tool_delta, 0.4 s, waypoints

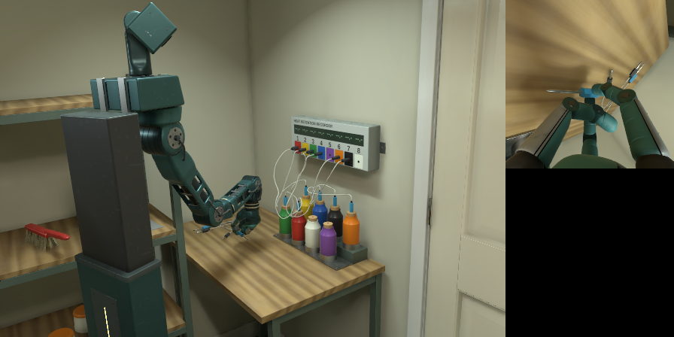R -84 695 1648, -35 80 48, -39 -60 70, 21, tips 0 29 106, 11 6 152, -12 7 153. Base. Camera 755, -1 25 97, 100 5 0

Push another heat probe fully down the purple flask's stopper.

R508377421501526461485t500500500i481489488m520489487 B500500500
